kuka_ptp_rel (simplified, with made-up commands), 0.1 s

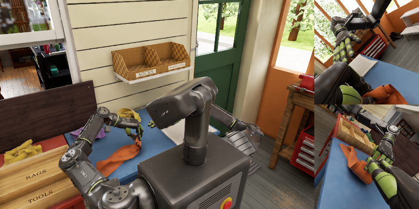R joints 35 60 -20 112 103 -69 -32, 435 -210 891, 11 30 -95, 38 87 32, 30, tips 55 104 74, 27 143 96, 4 153 102, -18 145 98, -40 123 86. L joints 78 12 -70 58 124 -78 -72, 498 -68 876, -13 -31 -94, 37 87 -33, 1, tips 17 -36 125, 22 -53 126, 4 -51 126, -12 -47 122, -28 -49 109. Torso joints 292. Base. Camera -309 326 1536, 75 -48 -46, -54 -84 -2

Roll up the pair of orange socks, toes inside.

R: GRIP(30.1)
L: PTP_REL {A1 -0.08, A2 0.10, A3 -0.01, A4 0.34, A5 -0.06, A6 0.16, A7 0.16}
L: GRIP(0.0)
